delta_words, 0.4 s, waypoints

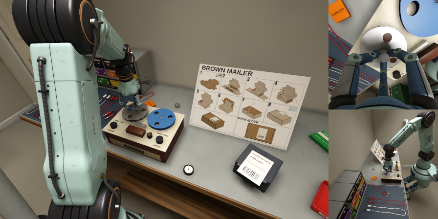R -185 500 614, 0 100 -1, -23 -1 -97, 21, tips 0 -17 146, 18 9 146, -15 10 146. Base. Camera 1454, -6 65 76, 100 8 0

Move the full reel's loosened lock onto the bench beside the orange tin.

R up 4 close 15t500520489i472488482m523484484 B500500500
